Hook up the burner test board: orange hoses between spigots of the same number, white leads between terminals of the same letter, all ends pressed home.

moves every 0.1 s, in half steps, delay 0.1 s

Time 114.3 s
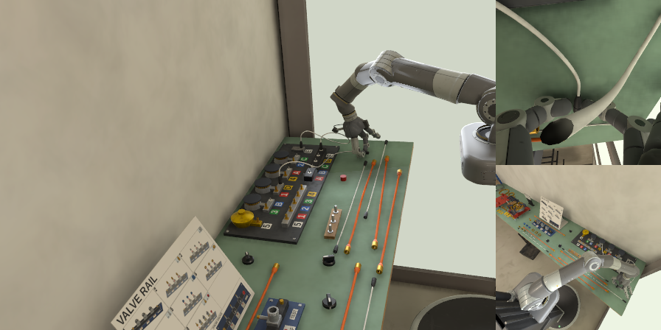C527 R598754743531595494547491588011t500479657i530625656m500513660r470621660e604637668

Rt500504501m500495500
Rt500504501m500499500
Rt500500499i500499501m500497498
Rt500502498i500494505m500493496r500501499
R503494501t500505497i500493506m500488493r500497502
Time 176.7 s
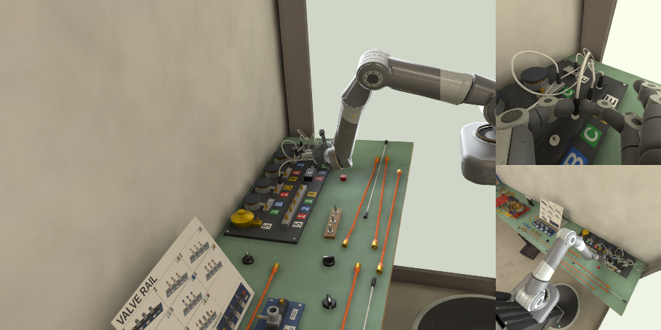C527 R542736719477533591597498525005t500482657i530595676m500510660r470595676e583623623

hold
R500500500
R500502500
R501506504502500499500
R498508508504500499500
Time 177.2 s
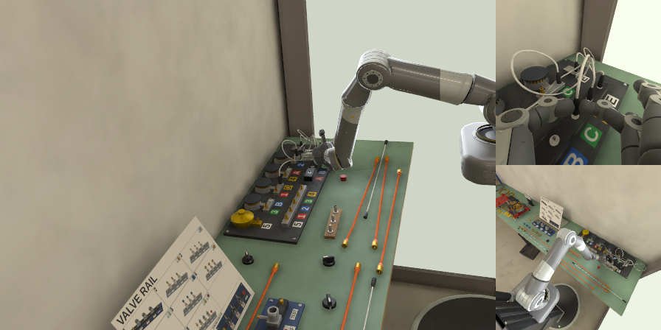C527 R542736720477533591597498525005t500482657i530595676m500510660r470595676e583623623

R497508507
R499508503
R501506502
R499506503
R498506501
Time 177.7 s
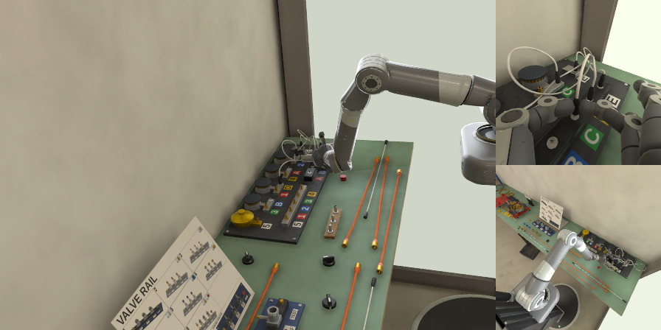C527 R542738721477532592597498525005t500482657i530595676m500510660r470595676e582627624

R500508500
R502510499
R500510500
hold
hold
